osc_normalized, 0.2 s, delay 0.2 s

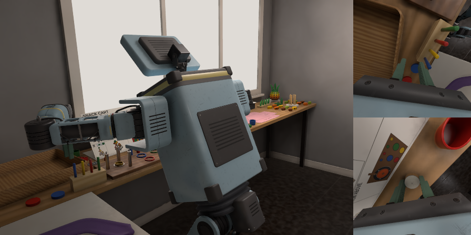R 451 -577 25, 0 -1 -100, -67 -74 1, 37. L 520 346 154, 0 -1 -100, -99 -11 0, 33. Base. Camera -692 778 584, 71 -67 -22, -69 -72 -4

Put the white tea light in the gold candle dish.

[0.022, 0.209, 0.144, 0.000, 0.005, 0.101, 0.36, 0.000, 0.000, 0.000, 0.000, 0.000, 0.000, 0.40, 0.000, 0.000, 0.000]
